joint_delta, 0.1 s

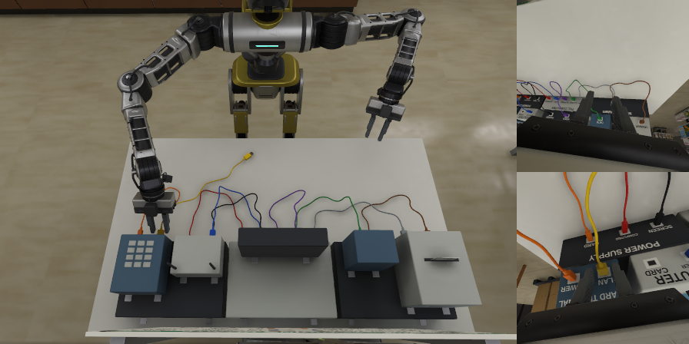R joints 86 44 -89 64 73 -54 26, 676 -333 943, 58 -1 -81, 0 100 -1, 33. L joints 108 110 -104 134 84 -60 5, 359 367 977, 56 -20 -80, 34 94 1, 33. Torso joints 390. Base. Camera 933 -17 1864, -44 -1 -90, 0 100 -1

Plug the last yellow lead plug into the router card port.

R513573515608522479461500 L500500500501500500501500 B500500500
